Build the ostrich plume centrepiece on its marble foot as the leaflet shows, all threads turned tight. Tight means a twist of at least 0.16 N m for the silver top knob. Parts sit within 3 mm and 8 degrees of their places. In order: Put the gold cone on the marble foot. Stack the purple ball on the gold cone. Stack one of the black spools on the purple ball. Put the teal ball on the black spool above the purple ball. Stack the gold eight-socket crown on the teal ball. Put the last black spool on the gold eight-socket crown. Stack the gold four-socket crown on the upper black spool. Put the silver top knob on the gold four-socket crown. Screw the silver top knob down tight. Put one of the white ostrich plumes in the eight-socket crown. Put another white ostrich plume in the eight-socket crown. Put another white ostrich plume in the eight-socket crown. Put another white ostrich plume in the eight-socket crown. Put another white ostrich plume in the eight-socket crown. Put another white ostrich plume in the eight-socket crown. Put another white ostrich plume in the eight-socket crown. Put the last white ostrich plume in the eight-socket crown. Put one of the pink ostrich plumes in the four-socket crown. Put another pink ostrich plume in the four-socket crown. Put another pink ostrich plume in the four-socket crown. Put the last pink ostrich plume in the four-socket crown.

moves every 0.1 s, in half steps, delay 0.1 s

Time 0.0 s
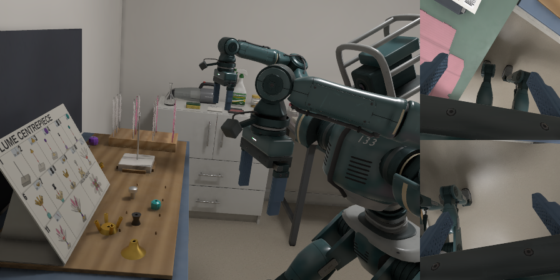C517 R519568581500600500467499594110e588528608 L529574403500600499467501594110e601532381

hold
R500498500 L500498500
R500490500e500490500 L500490500e500490500
R500478500e500478500 L500478500e500478500
R500468500e500468500 L500468500e500468500
R500462500e500462500 L500460500e500462500
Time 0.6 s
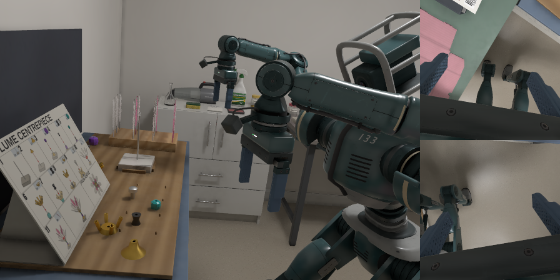C517 R519566580500600500467499594110e588526608 L529572403500600499467501594110e601530382

R500452500e501456499 L500452500e499456501
R500450500e500456497 L500452500e500456503
R500456500e500460500 L500458500e499460501
R500460500e500460500 L500460500e500460500
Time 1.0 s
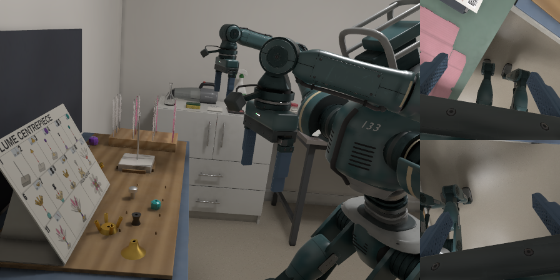C517 R519554580500600500467499594110e587514607 L529561403499600499467501594110e601519382

R500460500e500460500 L500460500e500460500
R500462500e500460500 L500462500e500460500
R500462500e500460500 L500460500e500460500
R500462500e500460500 L500462500e500460500
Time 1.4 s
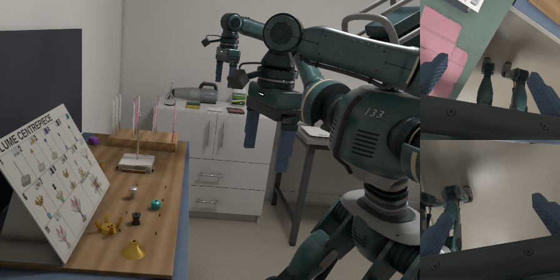C517 R519546581500600500467499594110e588505607 L529552403500600499467501594110e601510382

R500458500e500460500 L500460500e500460500
R500460500e500460500 L500460500e500462500
R500460500e500460500 L500458500e500460500
R500462500e499460501 L500462500e500460500
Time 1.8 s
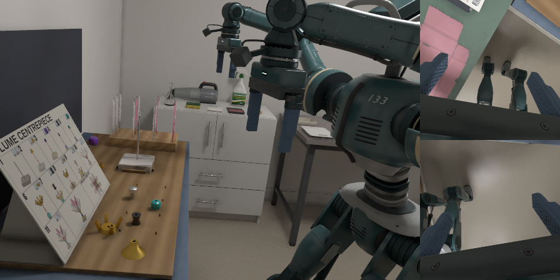C517 R519537581500600500467499594110e588497607 L529543403499600499467501594110e601501382

R500462500e499460501 L500462500e500460500
R500460500e500460500 L500462500e500460500
R500460500e500460500 L500460500e500460500
R500460500e500460500 L500458500e500460500
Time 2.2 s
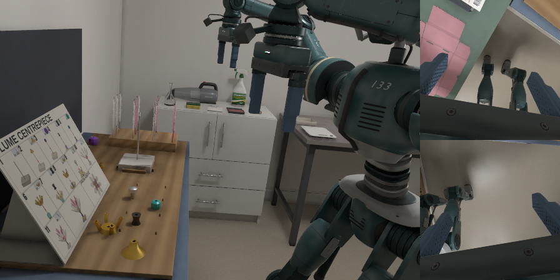C517 R519528581500600500467499594110e588488607 L529535403500600499467501594110e601492382

R500460500e500460500 L500460500e500460500
R500460500e500460500 L500462500e500460500
R500460500e500460500 L500460500e500460500
R500464500e500462500 L500462500e500460500
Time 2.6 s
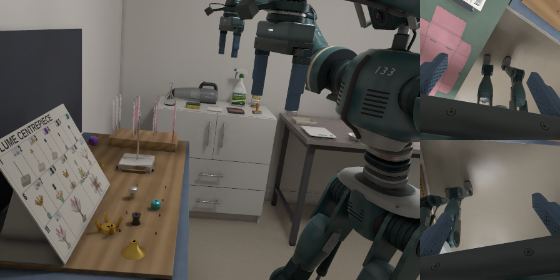C517 R519520581500600500467499594110e588481607 L529527403500600499467501594110e601485382

R500470500e500464503 L500470500e500464497
R500480500e500472503 L500480500e501472496
R500490500 L500490500
hold
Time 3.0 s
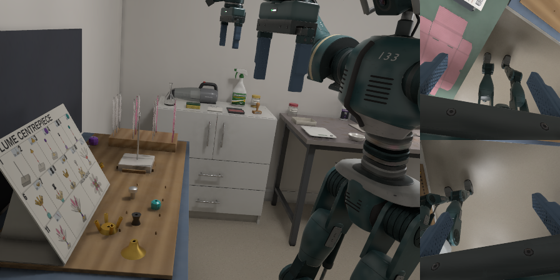C517 R519514581500600500467499594110e588473608 L529520403499600499467501594110e601477381

hold
hold
hold
hold
B501499497
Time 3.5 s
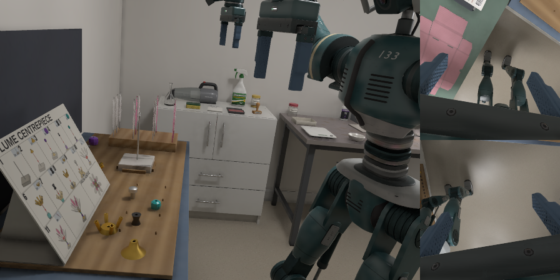C517 R519513580500600500467499594110e588473608 L529520403500600499467501594110e601477382

B505497491
B509493482
B513489473
B517486465
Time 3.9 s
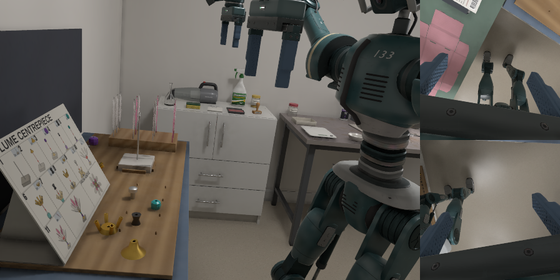C517 R519513587499600501472499596110e589473611 L521520410499600499472500596110e591477385

B521484458
B525481451
B528478444
B530475437
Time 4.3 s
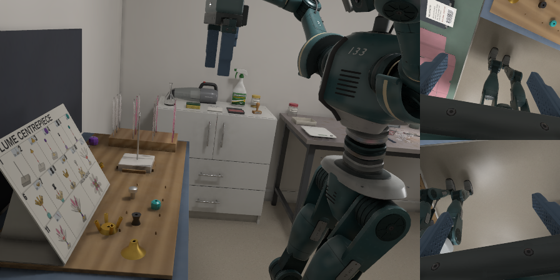C517 R521513604499600501483499599110e593473618 L501520428499600499483500599110e571477393

B532472432
B535470428
B537469424
B538468421
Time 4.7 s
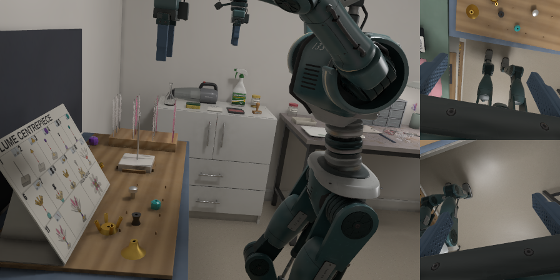C517 R531513637500600501508499600110e604473634 L469520470499600500508501600110e525477422

B538468420
B538467419
B539466418
B539467418
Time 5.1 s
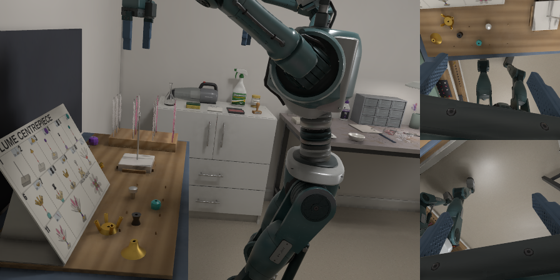C517 R546513663500600501529499596110e615473643 L449520514499600500529501596110e498477449

B538468420
B537469423
B535470427
B533472431
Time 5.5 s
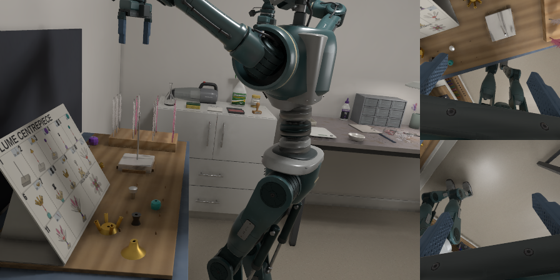C517 R569513688500600501551500586110e632473651 L439520566499600500551501586110e471477492

B531474436
B529477441
B525479448
B522482455
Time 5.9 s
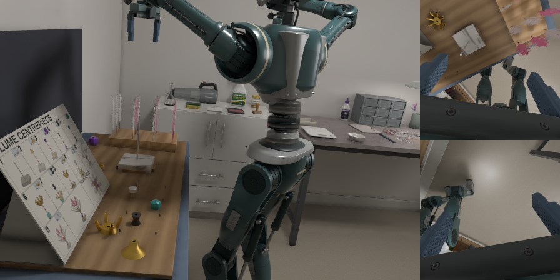C517 R593514704500600501568500574110e649473656 L441520612499600500568501574110e456477539

B518486463
B514489470
B511492478
B507495487
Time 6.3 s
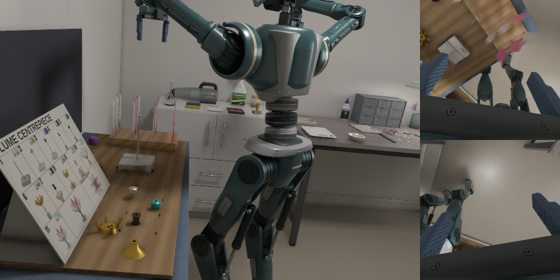C517 R604513709500600501574500567110e655473656 L445520631499600500574501567110e453477555

hold
hold
L503498500501500499500 B500500500
L514496514504502493500
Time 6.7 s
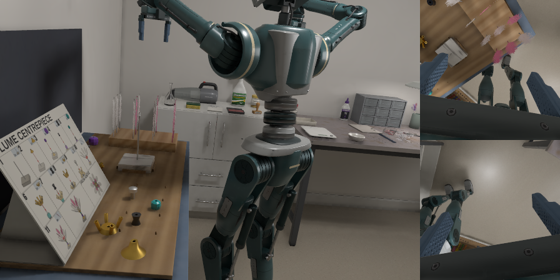C517 R606513710500600501575499566110e657473656 L446519634499600500575500566110e452477560

L531494534509504483460
L561492553516506465460
L586490561524506448460
L596484551524504439460e486534511
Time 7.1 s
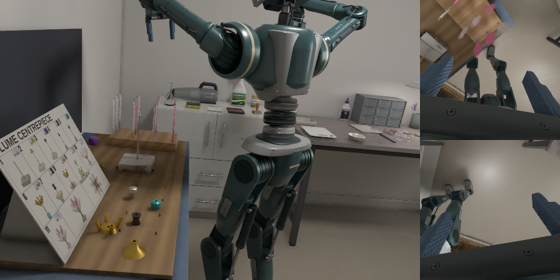C517 R606513710500600501575499566110e657473656 L456518643519598509575480563092e452480563

L596476534523500435460e482536498
L589464519519498434500e479542490
L581456507514496432500e477546486
L571450500510496431500e479544479
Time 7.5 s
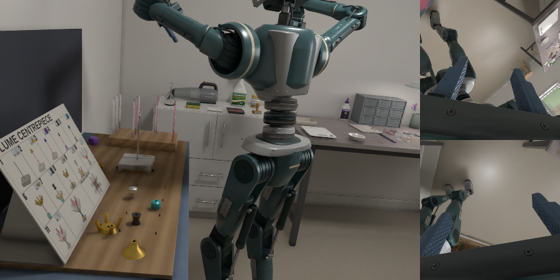C517 R606513710500600501575499566110e657473656 L478511650566571524551434556051e447490563

L559444495507494431500
L547440490505494431500
L534438486502494431500
L520436483499492431500
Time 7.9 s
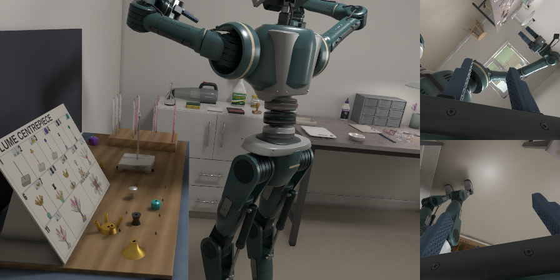C517 R606513710500600501575499566110e657473656 L488500648590534529514417555047e444498560

L507436482497492432500
L493438482495494432500
L482442482493496431500e493544467
L469448480492496432500
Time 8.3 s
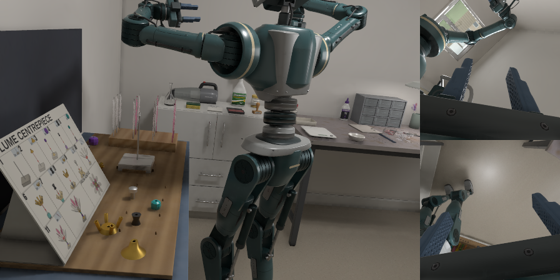C517 R606513710500600501575499566110e657474656 L488484644592481534463427557047e440511551

L456456479490494433500
L444464477489496432500
L436472476490498431500
L429478477490498431500
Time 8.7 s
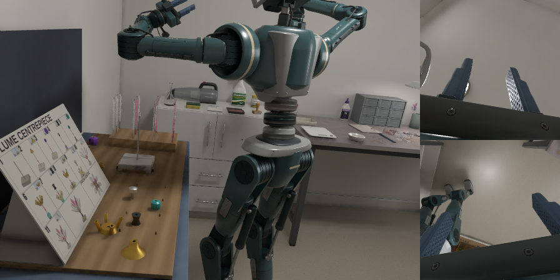C517 R606513710500600501575499566110e657474656 L476476639570441540431459560047e440522542

L422486476489498432500e507536456
L415502471490500433500e510534453
L410518468490500433500e512532452
L407532468492500432500e513530451
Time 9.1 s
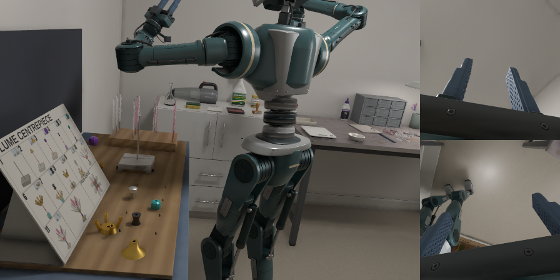C517 R606514710500600501575499566110e657473657 L458476633533418547421503562047e442530532

L404538466493500431500e514522449
L405548461493502431500
L407560457495502432500
L411574453496500434500
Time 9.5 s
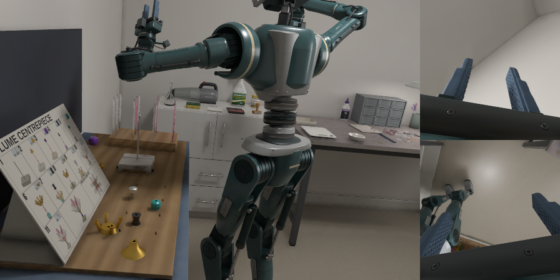C517 R606513710500600501575499566110e657473656 L438487624490415551435545561047e446534520

L418584449499500436500
L428588444500500441500
L435592443502500442500
L442594442502498442500
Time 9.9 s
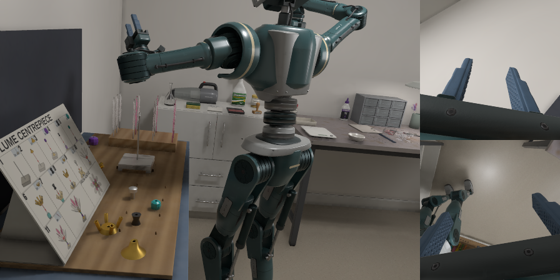C517 R606513710500600501575499566110e657473656 L421507613453429552462570561047e450532509

L449598438503498446500
L459600433504496448500
L466598432506496449500
L473598431506494452500
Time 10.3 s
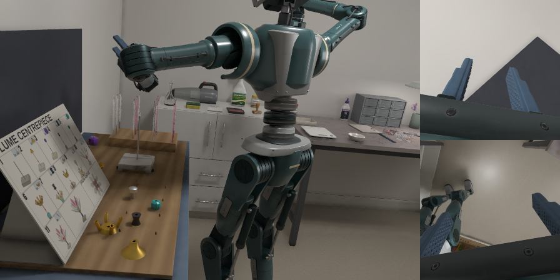C517 R606513710500600501575499566110e657473656 L412528598427452550492578562047e454526501

L479600428507494453500
L486600424509492455500
L495598421510492456500
L502594419510492459500
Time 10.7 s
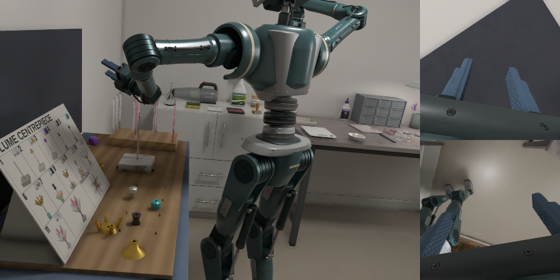C517 R606513710500600501575499566110e657473656 L409550582413478543515573567047e457520496

L506592418510490459500
L512590415512488460500
L519584414511488463500
L524582411511488463500
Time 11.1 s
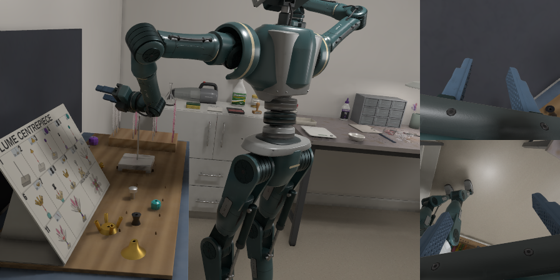C517 R606513710500600501575499566110e657473656 L411568565407499536528562574047e459515493

L529580410513486465500
L534574407513484468500
L539570405511484469500e510484490
L543566404513484470500
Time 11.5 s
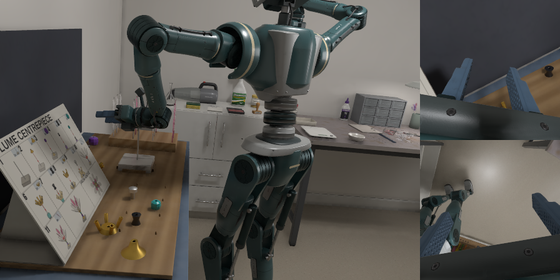C517 R606513710500600501575499566110e657473656 L419587542406523526534545583047e461509492

L547562405514482472500
L551554404513480473500
L556546403511480475500
L558542400513480476500
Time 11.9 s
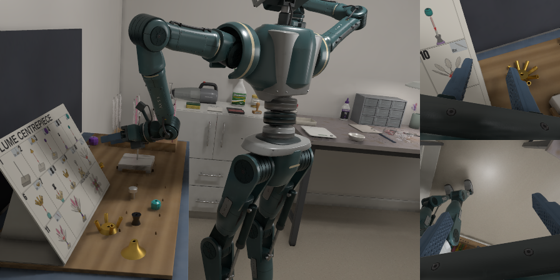C517 R606513710500600501575499566110e657473656 L429598524409538517530531590047e462507491

L561538400513480479500
L563532401511478480500
L566526401511478480500
L568518401511478483500
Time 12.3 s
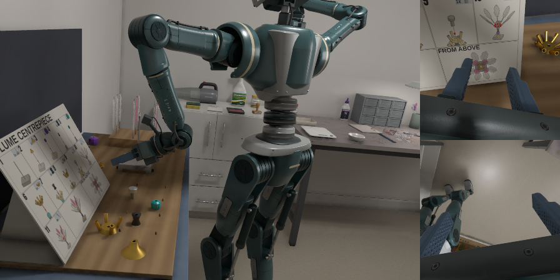C517 R606513710500600501575499566110e657473656 L444606499415552507518517597047e461508491

L570510403511476486500
L570504403510476487500
L570498403509476489500
L574492404510476490500
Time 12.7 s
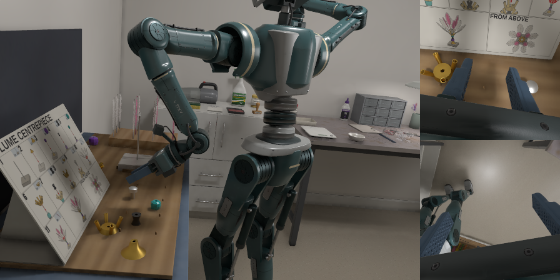C517 R606513710500600501575499566110e657473657 L460607478421561496502508600047e461512491

L573484406509476492500
L571474407507476493500
L571468410507476496500
L573460414506478497500
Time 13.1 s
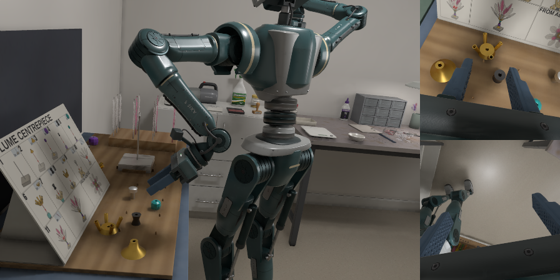C517 R606513710500600501575499566110e657473657 L474603460425565488486503599047e462518490

L565462418504478499500e524538482
L534496429501484501500e523532483
L499538442500490503500
L468574462501494501500
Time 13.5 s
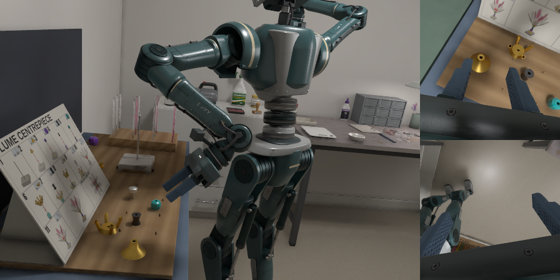C517 R606514710500600501575499566110e657473657 L485599443427566479473501596047e466526487

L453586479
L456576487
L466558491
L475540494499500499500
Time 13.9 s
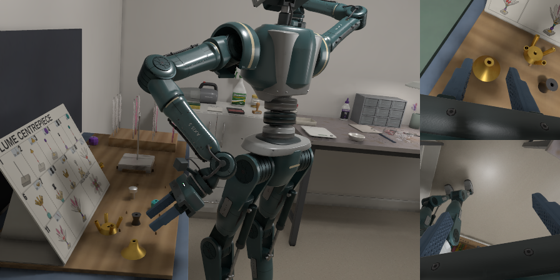C517 R606513710500600501575499566110e657473657 L476617437427565479472500596047e469534486

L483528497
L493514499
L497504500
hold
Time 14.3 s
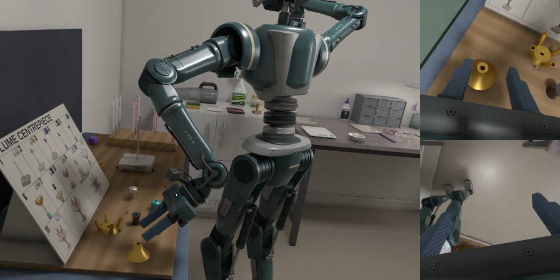C517 R606513710500600501575499566110e657473657 L473621437428566478472500596047e469536486

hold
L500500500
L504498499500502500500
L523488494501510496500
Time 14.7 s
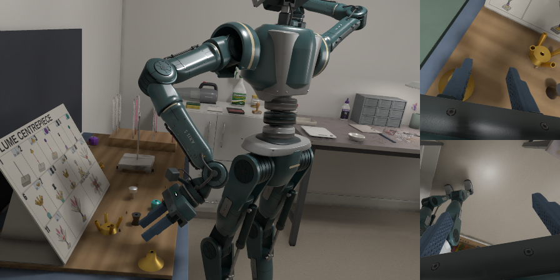C517 R606513710500600501575499566110e657473657 L473621437428566478472500596047e469535486

L544480485501518493500
L554486466503528492500
L554500452504534490500
L534516458503524492500
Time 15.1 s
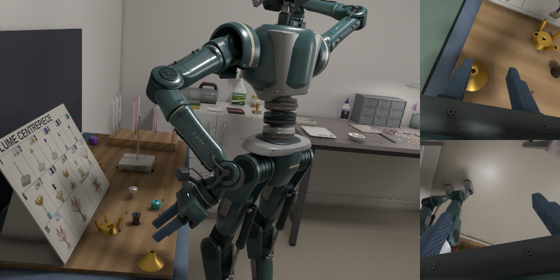C517 R606513710500600501575499566110e657473657 L483618432429570491488500599047e475539484

L510524476500512497500
L497516492
hold
hold
